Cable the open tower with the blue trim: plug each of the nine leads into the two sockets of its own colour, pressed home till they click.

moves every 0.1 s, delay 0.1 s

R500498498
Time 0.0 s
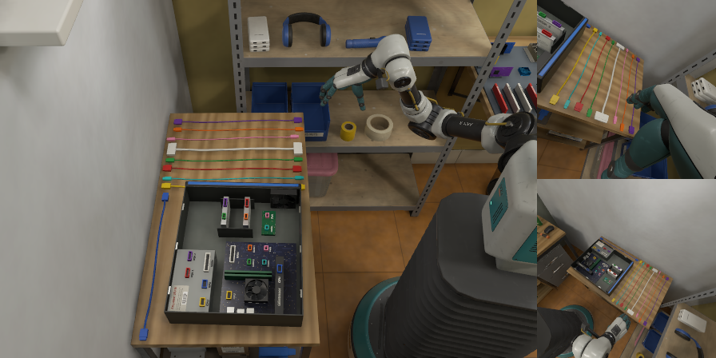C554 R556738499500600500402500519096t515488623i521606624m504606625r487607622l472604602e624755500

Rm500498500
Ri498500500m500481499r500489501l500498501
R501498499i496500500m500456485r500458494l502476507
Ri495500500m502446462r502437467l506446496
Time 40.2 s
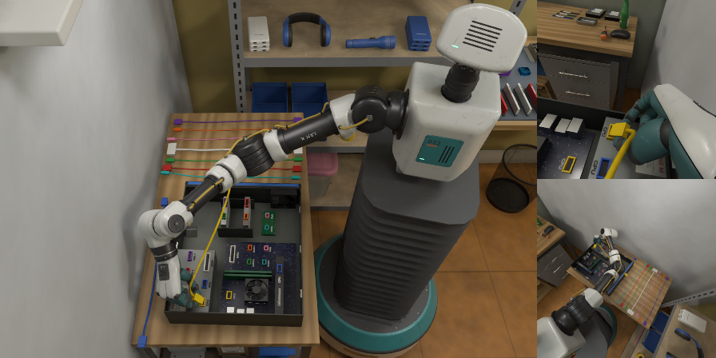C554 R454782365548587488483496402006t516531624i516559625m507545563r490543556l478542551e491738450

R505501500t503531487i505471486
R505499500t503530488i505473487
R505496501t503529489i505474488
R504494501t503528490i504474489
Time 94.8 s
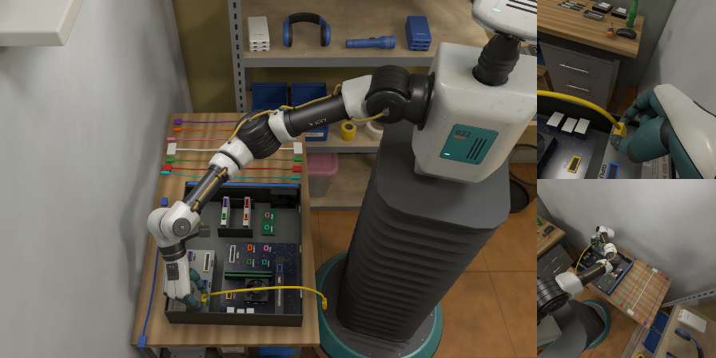C554 R459779364539592492488496401006t520531624i519560625m507545563r490543556l478542550e496712445

hold
hold
hold
hold
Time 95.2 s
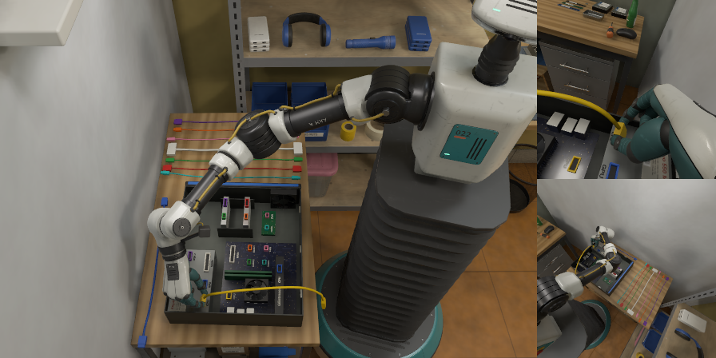C554 R459779364539592492488496401006t520531624i519560625m507545563r490543556l478542550e496712445

hold
hold
hold
hold
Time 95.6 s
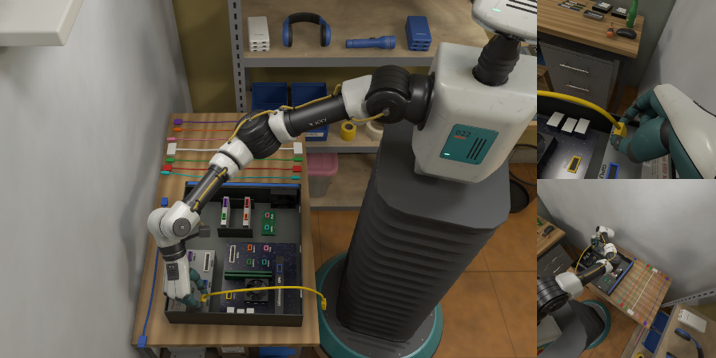C554 R459779364539592492488496401006t520531624i519560625m507545563r490543556l478542550e496712445

Rt496524491i500478491
hold
R499499500t496521492i502481492
R499496501t496520493i503482493
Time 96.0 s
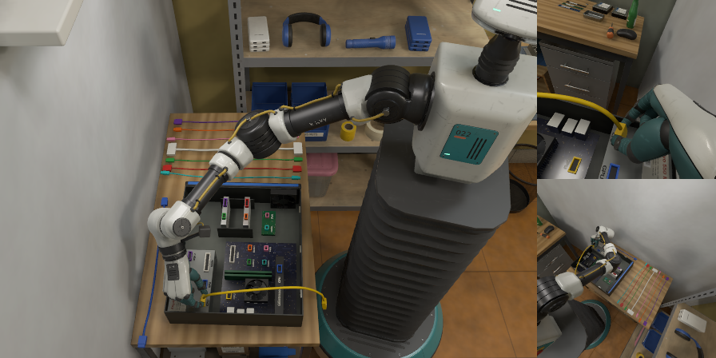C554 R459778364539592492488496401006t519531624i515560625m507545563r490543556l478542550e496712445

R499493501i503483493
R498491500t498519494i503483494
R494492500t501518494i503483494
R490494500t503518494
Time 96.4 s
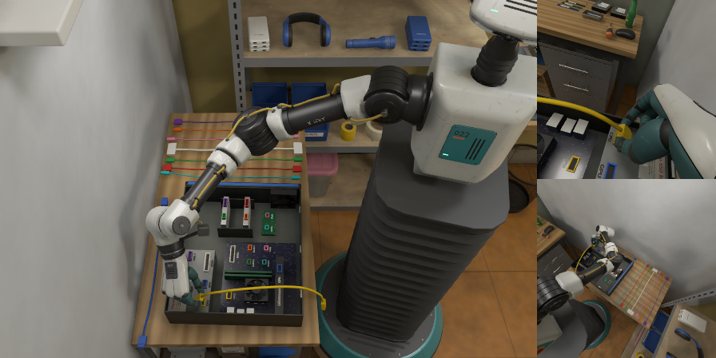C554 R458777365539592492488497401006t513531624i516561625m507545563r490543556l478542550e495710447

R492497500
R497498500
hold
hold
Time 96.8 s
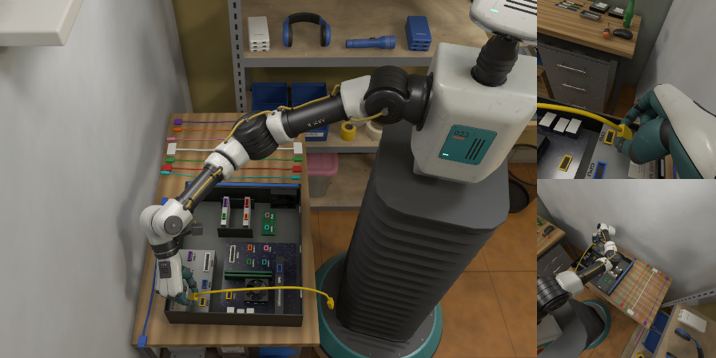C554 R454776365539592492488497401006t513532624i516561625m507545563r490543556l478542550e495711443

hold
Rt504518494i502484494
hold
hold
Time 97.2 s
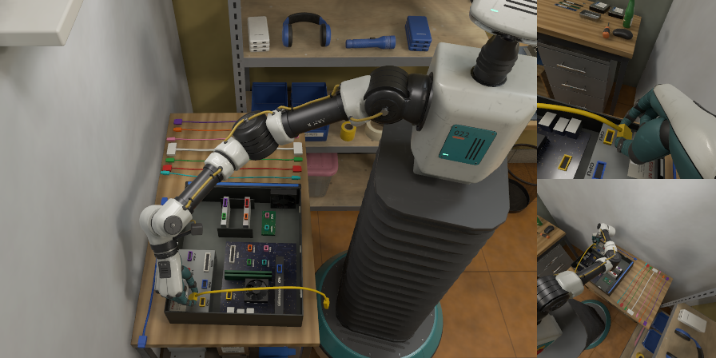C554 R454776365538592492488497401006t513531624i515561625m507545563r490543556l478542550e495711443

hold
hold
hold
hold
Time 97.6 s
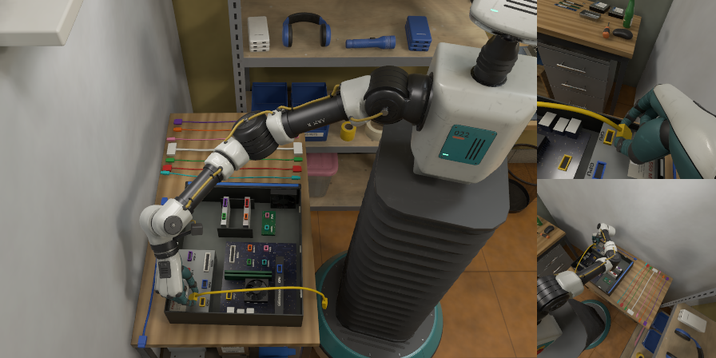C554 R454776365538592492488497401006t514531624i515561625m507545563r490543556l478542550e495711443

hold
hold
hold
hold
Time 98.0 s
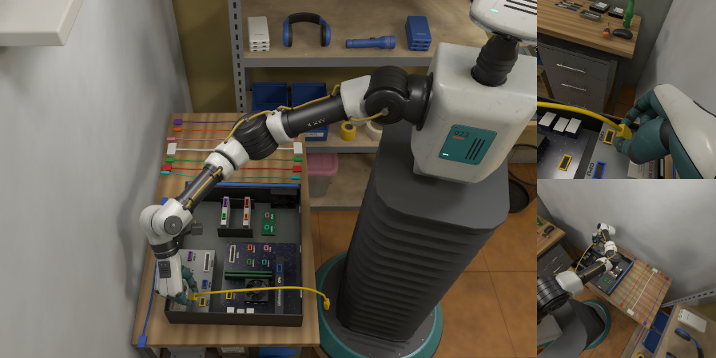C554 R454776365538592492488497401006t514531624i515561625m507545563r490543556l478542550e495711443

hold
hold
R513497500500499500500t504516495i503486495
R523497499500498500500
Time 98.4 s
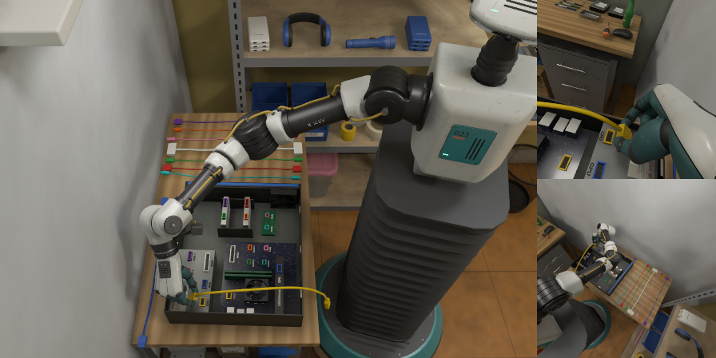C554 R454776365538592492488497401006t514531624i515561625m507545563r490543556l478542550e495711443

R529497500501497500500t503515496i502487496
R528498500
R519503500t501514496i501488496
R508509500500499500500
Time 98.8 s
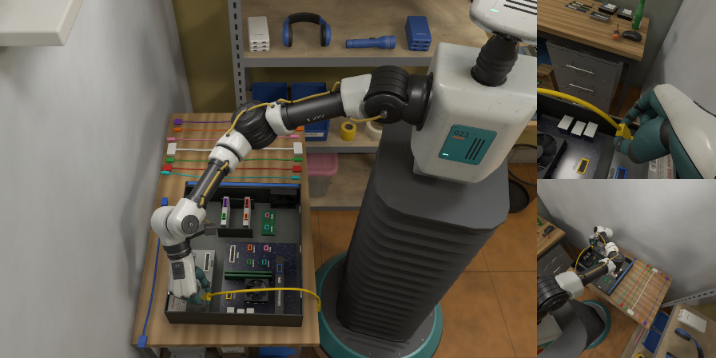C554 R464776364538592494491498400006t516532624i516561625m507545563r490543556l478542550e494708451

R501509499
R500507499
R498502500
R497498501
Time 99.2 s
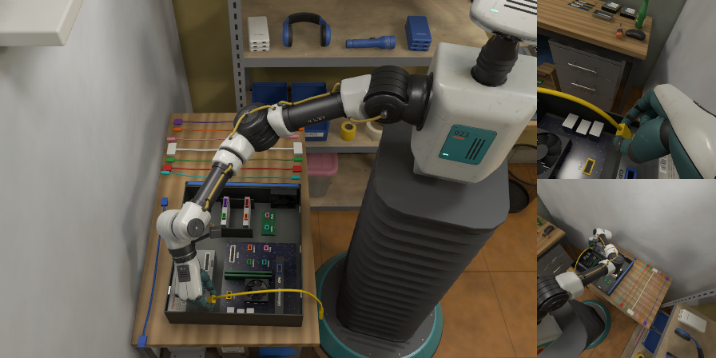C554 R465779364539592495492498400006t516532624i515561625m507545563r490543556l478542550e495711450

R497496500
R498496500
R498497500
R497497500
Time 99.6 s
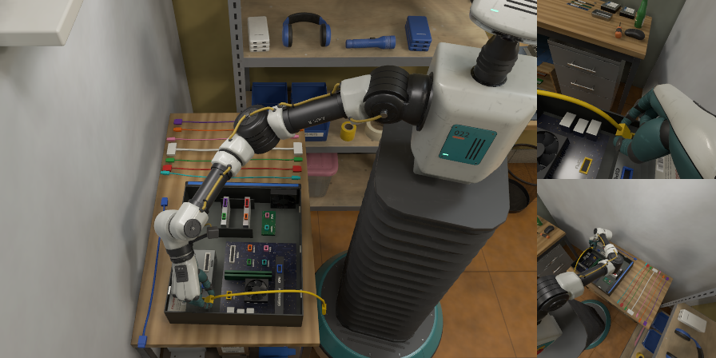C554 R464779364539592495492498400006t516532624i515561625m507545563r490543556l478542550e495711449

R497497500
R497498500
R496498500
R496498500
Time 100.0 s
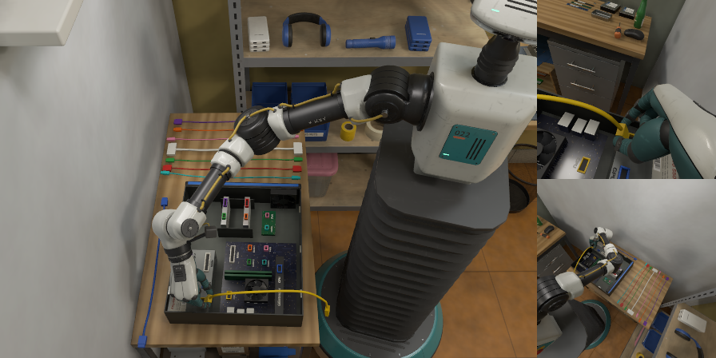C554 R463779364539592495492498400006t517532624i516561625m507545563r490543556l478542550e495711448

R496498500
R497499500
hold
Rt498513496
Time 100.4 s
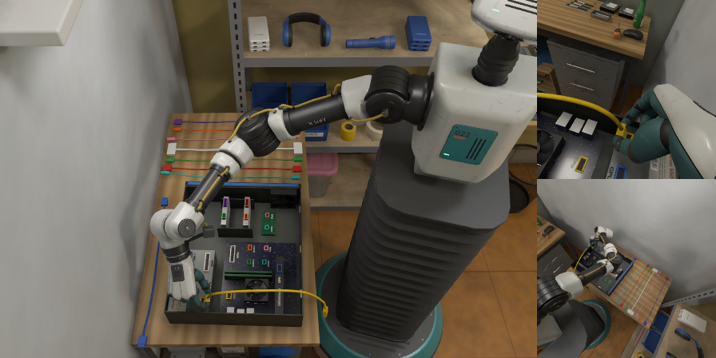C554 R462778364539592495492497400006t517531625i516561625m507545563r490543556l478542550e495712447

hold
hold
hold
hold
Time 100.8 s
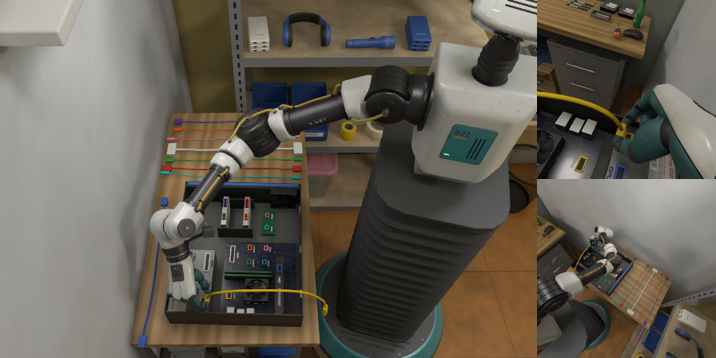C554 R462778364539592495492497400007t517531625i516561625m507545563r490543556l478542550e495712446

hold
hold
hold
hold
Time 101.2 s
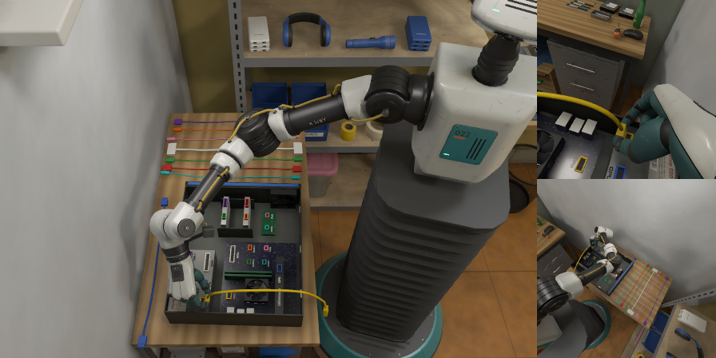C554 R462778364539592495492497400007t517531625i516561625m507545563r490543556l478542550e495712446

hold
hold
Rt497514496
Rt497513496i502489497
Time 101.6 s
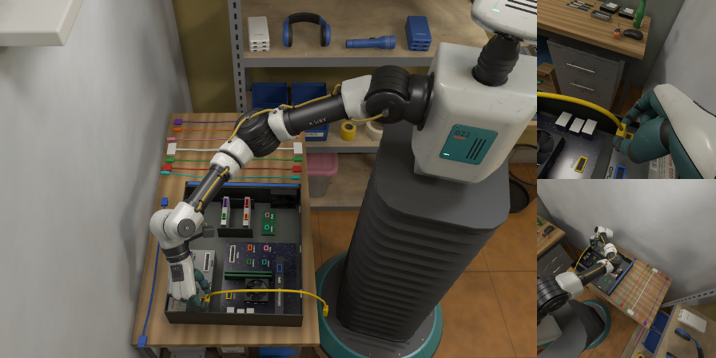C554 R462778364539592495492497400007t517531625i516561625m507545563r490543556l478542550e495712446

Rt496511497i501491498
R499499500t497510497i501492498
Rt497509498i501493498
Rt497508498i501493498l500500501
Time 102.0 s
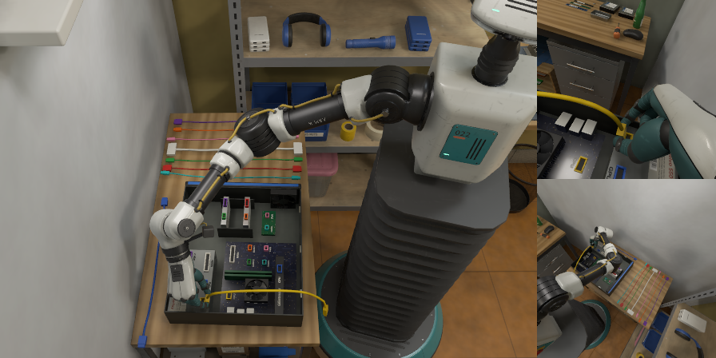C554 R462778364539592495492498400007t516531625i516562626m507545563r490543556l478542550e495712446

R500499500m500500501r500500501
Rt497507497i500494498r500499501
Rm500500502r500499501l501499501
Rt497507498l501499501
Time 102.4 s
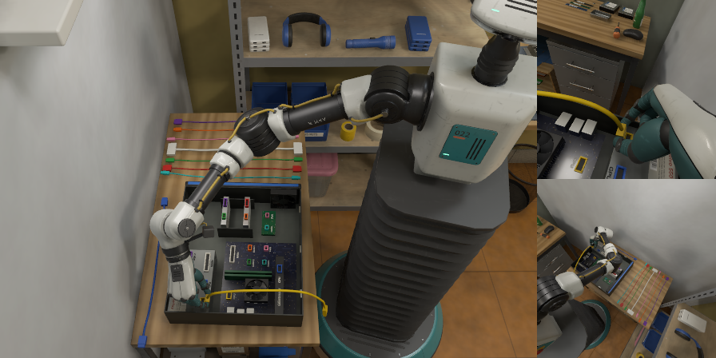C554 R462778364539592495492498400007t516531624i516562626m507544563r490543557l478542551e495712447

Rr500500501
Ri501495499m500500501
Rl500500501
hold
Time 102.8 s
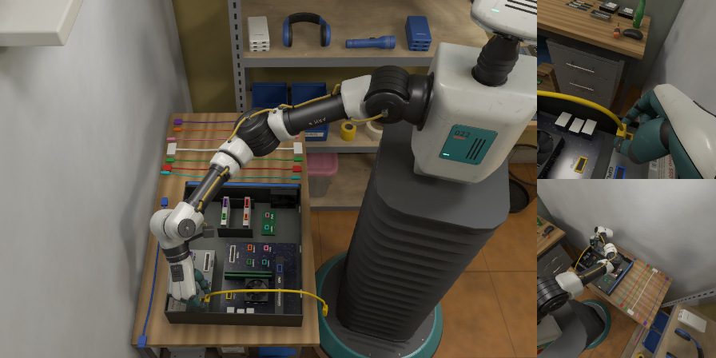C554 R462778364539592495492498400007t515531624i516562626m507544565r490542558l478541552e495712447

hold
hold
hold
hold
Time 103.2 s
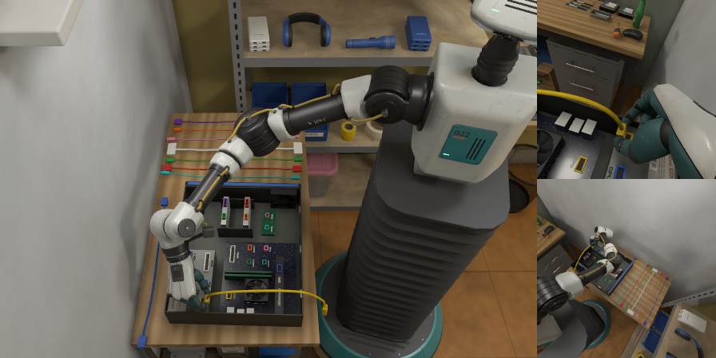C554 R462778364539592495492498400007t515531624i516562626m507544565r490542558l478541553e495712447

hold
hold
hold
hold
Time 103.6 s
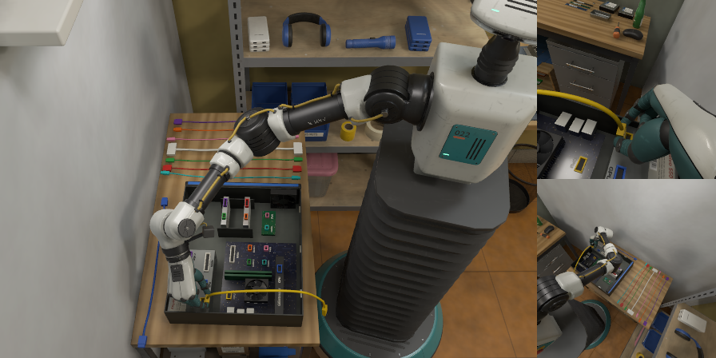C554 R462778364539592495492498400007t515531624i516562626m507544565r490542558l478541553e495712447

hold
R498498501
R496498501t499510497i501491497l501500500
Ri501490497m500500499r500500499l501500499
